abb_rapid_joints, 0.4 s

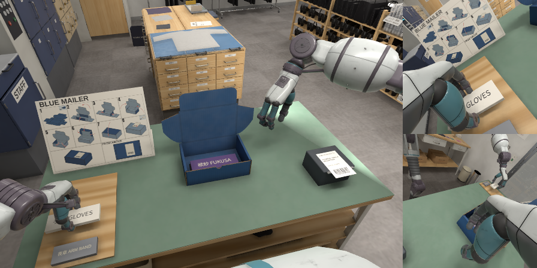R joints 98 39 -74 80 113 -85 -76, 736 -141 999, 0 0 -100, -42 91 0, 40, tips 22 28 153, 30 88 155, 6 88 154. L joints 84 92 -84 112 59 -36 38, 583 559 894, -1 0 -100, -100 -3 1, 49, tips 21 -23 153, 29 -92 154, 5 -93 155. Torso joints 482. Base. Camera 89 253 1535, 76 -14 -64, -21 -98 -3
T_ROB_R: MoveAbsJ [97.7,39.2,-74.2,80.4,113.4,-85.0,-75.9], vmax, fine, tool0;
T_ROB_R: g_MoveTo 40.0;
T_ROB_R: Set_thumb [21.6,27.9,153.2];
T_ROB_R: Set_index [29.8,88.1,154.6];
T_ROB_R: Set_middle [5.5,88.4,154.2];
T_ROB_L: MoveAbsJ [83.8,92.5,-84.1,112.1,58.9,-36.2,37.9], vmax, fine, tool0;
T_ROB_L: g_MoveTo 49.1;
T_ROB_L: Set_thumb [21.3,-23.0,153.1];
T_ROB_L: Set_index [29.2,-92.3,154.4];
T_ROB_L: Set_middle [5.2,-92.7,154.7];
Set_torso [482.4];
Set_base [0.0,0.0,0.0];

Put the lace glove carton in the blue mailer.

T_ROB_R: MoveAbsJ [97.7,39.3,-74.2,80.4,113.4,-85.0,-76.0], vmax, fine, tool0;
T_ROB_R: g_MoveTo 39.7;
T_ROB_R: Set_thumb [21.8,28.1,153.2];
T_ROB_R: Set_index [30.0,87.3,154.7];
T_ROB_R: Set_middle [5.3,88.5,154.1];
T_ROB_L: MoveAbsJ [84.7,92.6,-82.4,113.6,59.9,-39.0,37.9], vmax, fine, tool0;
T_ROB_L: g_MoveTo 34.3;
T_ROB_L: Set_thumb [22.7,-49.2,147.1];
T_ROB_L: Set_index [29.0,-75.5,150.7];
T_ROB_L: Set_middle [5.6,-83.2,152.6];
